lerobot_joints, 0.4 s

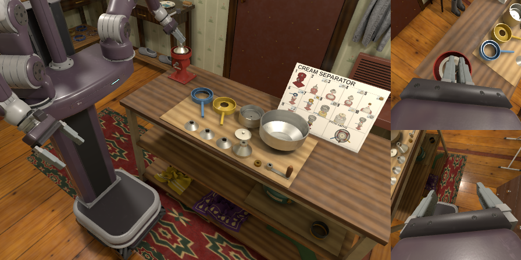R joints 58 -12 55 139 104 43 -4, 268 -252 310, 64 24 -73, 35 -94 0, 94. L joints 113 58 12 72 55 52 52, 1 697 251, 58 29 -76, 43 -90 -1, 11. Torso joints 825. Base. Camera 900 -514 933, -41 61 -68, 83 56 1
{"right_j1.pos": 58.3, "right_j2.pos": -11.6, "right_j3.pos": 54.7, "right_j4.pos": 139.2, "right_j5.pos": 104.0, "right_j6.pos": 43.4, "right_j7.pos": -4.0, "right_grip.pos": 100, "left_j1.pos": 112.6, "left_j2.pos": 58.2, "left_j3.pos": 11.6, "left_j4.pos": 71.5, "left_j5.pos": 55.3, "left_j6.pos": 51.9, "left_j7.pos": 52.2, "left_grip.pos": 12, "t1.pos": 825.3, "forward.pos": 0.0, "left.pos": 0.0, "turn_left.pos": 0.0}

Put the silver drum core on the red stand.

{"right_j1.pos": 58.2, "right_j2.pos": -11.7, "right_j3.pos": 54.8, "right_j4.pos": 139.2, "right_j5.pos": 104.1, "right_j6.pos": 43.4, "right_j7.pos": -4.1, "right_grip.pos": 100, "left_j1.pos": 112.6, "left_j2.pos": 58.2, "left_j3.pos": 11.7, "left_j4.pos": 71.6, "left_j5.pos": 55.4, "left_j6.pos": 51.9, "left_j7.pos": 52.0, "left_grip.pos": 47, "t1.pos": 825.3, "forward.pos": 0.0, "left.pos": -0.1, "turn_left.pos": 0.0}
